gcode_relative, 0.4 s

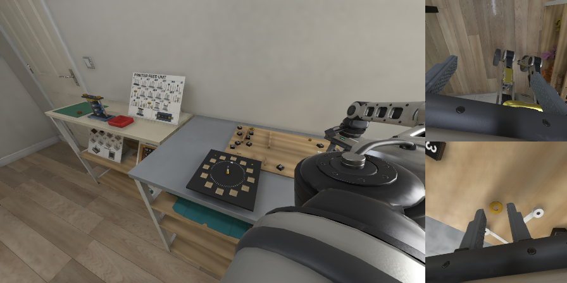R 17 -732 35, 0 0 -100, 90 -43 0, 32. L 360 280 317, 0 0 -100, 0 -100 0, 110. Base. Head -49 34. Camera 98 -66 427, 54 -62 -57, -75 -66 0

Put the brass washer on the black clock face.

T1 G91 G1 X-0.4 Y-0.1 Z-13.5
